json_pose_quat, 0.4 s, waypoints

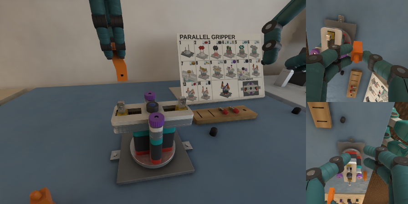R 344 -249 223, 0 31 -95, -100 -7 -2, 20, tips 0 -19 146, 12 18 147, -12 18 147. L 446 22 230, -2 -2 -100, 99 11 -2, 13, tips 0 15 145, 12 -15 146, -12 -15 146. Base. Head -9 30. Camera 197 -14 249, 85 -14 -51, -16 -99 0
{"right": {"position": [0.344, -0.249, 0.223], "rotation": [0.114, -0.725, 0.671, 0.105], "gripper": 0.020, "thumb": [0.000, -0.019, 0.146], "index": [0.012, 0.018, 0.147], "middle": [-0.012, 0.018, 0.147]}, "left": {"position": [0.446, 0.022, 0.230], "rotation": [0.000, -0.668, -0.744, 0.015], "gripper": 0.013, "thumb": [0.000, 0.015, 0.145], "index": [0.012, -0.015, 0.146], "middle": [-0.012, -0.015, 0.146]}, "base": [0.000, 0.000, 0.000], "head": [-0.162, 0.532]}

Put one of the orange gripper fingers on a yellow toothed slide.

{"right": {"rotation": [0.113, -0.726, 0.670, 0.106], "middle": [-0.012, 0.019, 0.147]}, "left": {"position": [0.400, -0.051, 0.243], "rotation": [0.001, -0.670, -0.742, 0.016], "gripper": 0.000, "thumb": [0.000, 0.006, 0.141], "index": [0.012, -0.007, 0.143], "middle": [-0.012, -0.007, 0.144]}, "head": [-0.160, 0.532]}
